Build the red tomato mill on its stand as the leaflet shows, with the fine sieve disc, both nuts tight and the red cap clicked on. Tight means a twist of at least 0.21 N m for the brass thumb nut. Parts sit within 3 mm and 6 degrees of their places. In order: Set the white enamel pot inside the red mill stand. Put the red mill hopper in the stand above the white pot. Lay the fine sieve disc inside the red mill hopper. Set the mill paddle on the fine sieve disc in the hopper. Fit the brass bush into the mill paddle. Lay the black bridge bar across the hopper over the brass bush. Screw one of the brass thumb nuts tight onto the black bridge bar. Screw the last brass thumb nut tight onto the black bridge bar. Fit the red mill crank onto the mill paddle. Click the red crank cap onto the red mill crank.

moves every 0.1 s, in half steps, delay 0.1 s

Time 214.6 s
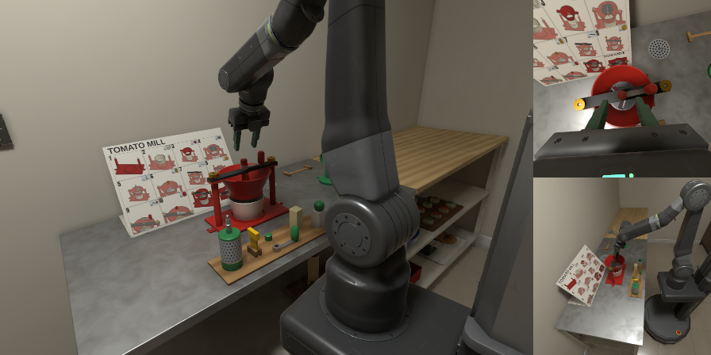C521 R482555460480591535587500550049e531457370

R519450465
R512470478
R505486491
hold
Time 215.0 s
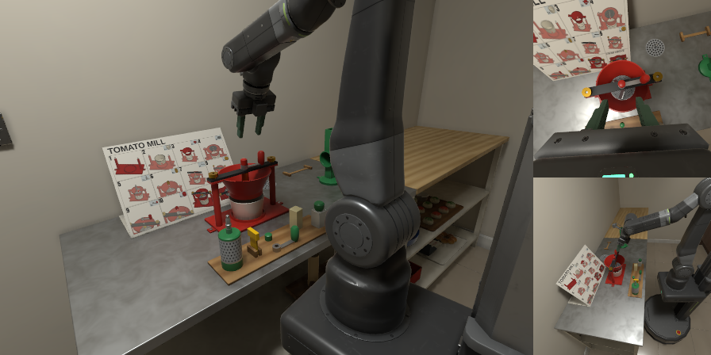C521 R486546454480591535587500550049e539456359

hold
hold
hold
hold
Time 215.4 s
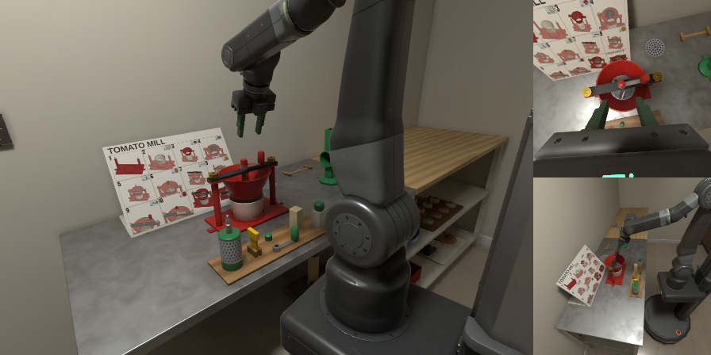C521 R486545454480591535587500550049e539456359

hold
hold
hold
hold
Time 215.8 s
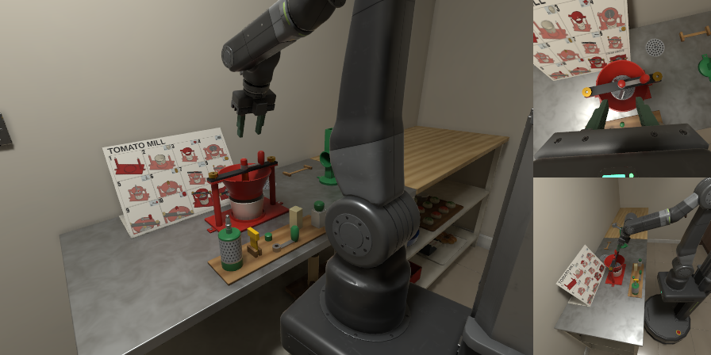C521 R486545454480591535587500550049e539456359

hold
